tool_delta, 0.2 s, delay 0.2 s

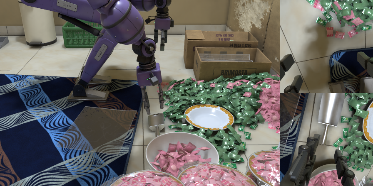R 56 579 997, 17 99 0, 99 -17 1, 42. L 117 520 1545, -1 100 0, 0 0 -100, 128. Camera 745, 0 47 88, 100 0 0

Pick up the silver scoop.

R500496537500500500500 L502500536500501500500
